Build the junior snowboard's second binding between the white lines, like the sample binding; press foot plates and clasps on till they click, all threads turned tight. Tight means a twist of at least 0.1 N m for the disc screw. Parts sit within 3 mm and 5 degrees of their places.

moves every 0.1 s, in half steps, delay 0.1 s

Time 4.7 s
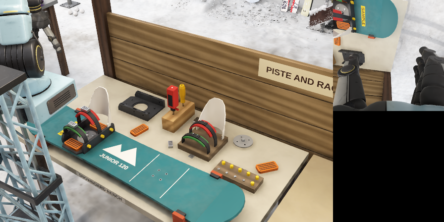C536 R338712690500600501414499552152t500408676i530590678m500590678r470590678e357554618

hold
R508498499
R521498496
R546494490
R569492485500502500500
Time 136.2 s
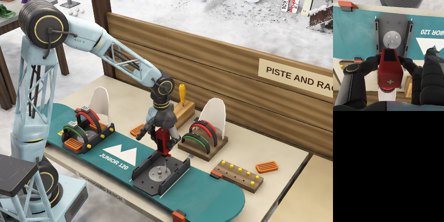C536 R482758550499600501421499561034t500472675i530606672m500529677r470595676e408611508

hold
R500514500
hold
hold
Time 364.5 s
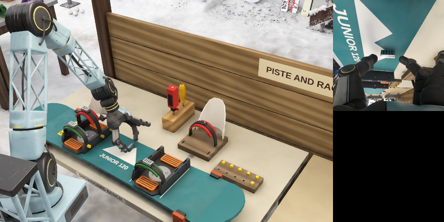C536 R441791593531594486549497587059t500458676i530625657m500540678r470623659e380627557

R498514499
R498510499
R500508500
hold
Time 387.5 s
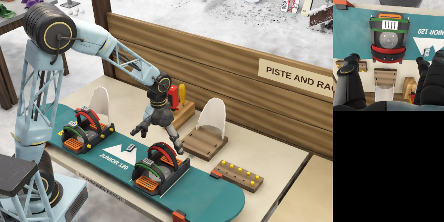C536 R479758554499600499421500561152t500407676i530622660m500590678r470623659e413612501

R502494501i500503497
Ri500504496
Ri500502498
Ri500501499
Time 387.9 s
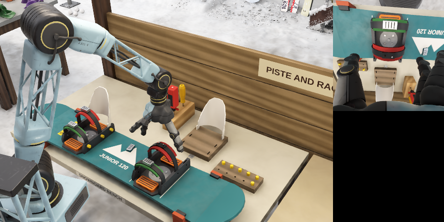C536 R479756554499600498421500561152t500407676i530624658m500590678r470623659e412611501

hold
Rt500501500r500502498
R498498503500504500500t500504500m500496500
R492496507500508500500t500508500m500493500
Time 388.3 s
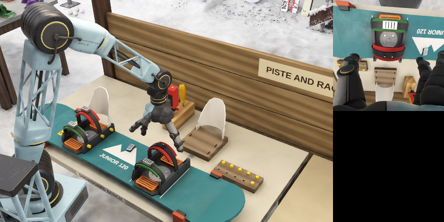C536 R479756554499600498421500561152t500407676i530625657m500590678r470623659e412611501

R486490515500516500500t500510500m500490500
R478486521500524500500t500511500m500490500
R470482532502534501500t500510500m500490500
R462482539502542501500t500508500m500489500
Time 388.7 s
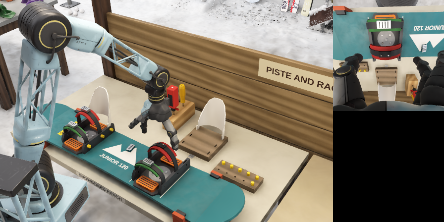C536 R476754557498600499427500569139t500418676i530625657m500580679r470622659e410611501

R459484544502546501500t500507500m500490500
R456490547503548500500t500506500m500490500
R456504547503548500500t500506500m500489500
R457520545503548500500t500507499m500489499
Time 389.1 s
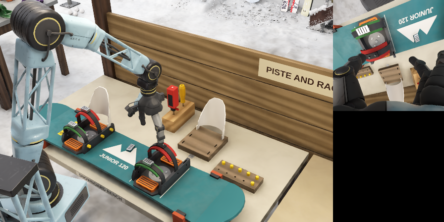C536 R468751565498600501453499588118t500427676i530625657m500567679r470622659e405610503

R457538545502546501500t500508499m500489499
R459552544502546501500t500508500m500490500
R459562544503546500500t500508500m500489500
R460566542503546500500t500509500m500489495
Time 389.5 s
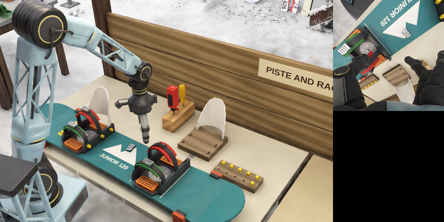C536 R459758575498600502484498599097t500434676i530625657m500555678r470622659e406611508

R458568541501544498500t500509500m500488490
R460570542501544498500t500509500m500489486
R460570542502544497500t500509500m500495493
R461568541504544498500t500509498m500496492
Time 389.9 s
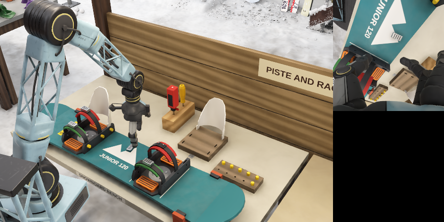C536 R451772583500600503517497599073t500443676i530625657m500539669r470622659e410615519

R465562536504538498500t500510493
R470554530501530498500t500511488m500498496
R478542521501522498500t500511484
R487530513501514498500t500510494i500499501m500494498r500502498
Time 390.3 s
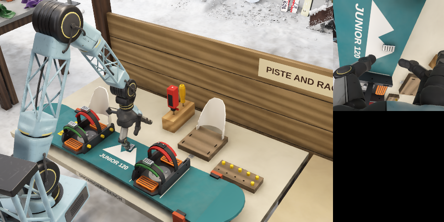C536 R445784590502600505541495591059t500454673i530625657m500535662r470622659e411620532

R494518505t500510502i500494505m500484494r500499501
R499508502t500497502i500501500m500501500r500503497
R500502500500500500500t500498495i500501499
hold
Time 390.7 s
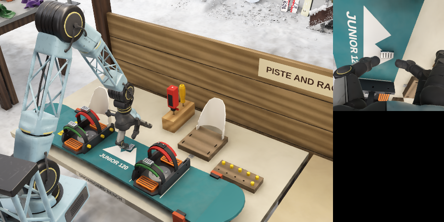C536 R442790593503600504548495587036t500466665i530622659m500526658r470621660e411622537

Rr500504496
R500500500
Rr500505496
R500506500r500503497
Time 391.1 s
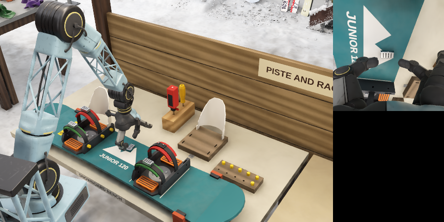C536 R442790593503600504548495587049t500463658i530624657m500535661r470621660e411622537

R498516499r500503497
R498528499r500501499
R497538498
R497538500
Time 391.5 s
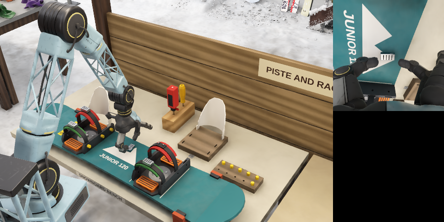C536 R442794592503600504548495587049t500463658i530624657m500535661r470625657e412624539

R497532500
R500520500
R500512500
R500508500t500500501
